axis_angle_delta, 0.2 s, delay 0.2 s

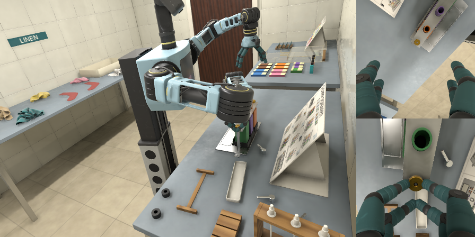R 310 -37 150, 0 0 -100, 99 -13 0, 17, tips 19 -16 130, 19 17 130, -19 6 127, -19 -4 126. L 378 278 348, 0 0 -100, -93 -36 0, 112, tips 19 66 131, 19 -67 131, -19 -66 131, -19 66 131. Base. Camera 365 -917 686, -30 84 -46, 95 25 -17

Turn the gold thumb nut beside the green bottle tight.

right position: -1.4 1.1 0.1; rotation: 0.00 0.00 -1.00 58.2; gripper: 0.2; thumb: 0.0 2.0 -0.9; index: 0.0 -3.2 -1.8; middle: 0.0 -2.0 -1.2; ring: 0.0 2.0 -1.2
left position: 0.0 0.0 0.0; gripper: 11.1; thumb: 0.0 0.0 0.0; index: 0.0 0.0 0.0; middle: 0.0 0.0 0.0; ring: 0.0 -0.1 0.0
base: 0.0 0.0 0.0
